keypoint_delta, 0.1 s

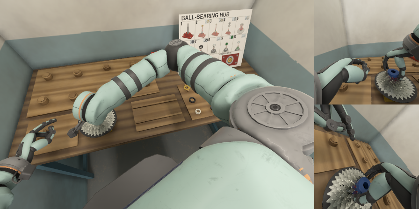R -227 479 249, -3 100 3, -66 -4 75, 55, tips 13 6 104, 18 73 105, 3 73 105. L -296 442 152, 46 71 53, 61 18 -77, 0, tips 27 -66 80, 24 -92 102, 4 -34 54. Base. Camera 579, 4 84 54, 100 -5 0

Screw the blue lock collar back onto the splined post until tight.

R501500502500499503504501494t500500500i500500500m500500500 L500500500t500500500i500501500m500500500 B500500500
